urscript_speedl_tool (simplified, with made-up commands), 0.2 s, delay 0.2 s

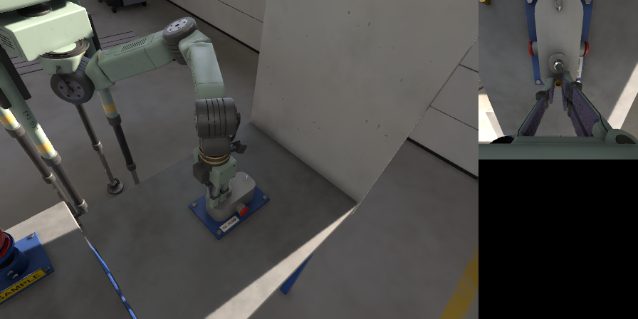R -21 571 393, 0 100 0, 67 0 -74, 12. Base. Camera 1501, 5 74 67, 100 -7 0

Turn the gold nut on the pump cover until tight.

speedl(in_tool([0.003, -0.001, -0.001, 0.00, 0.01, 1.08]), a=5)
rq_move(255)
set_base([0.000, 0.000, 0.00])
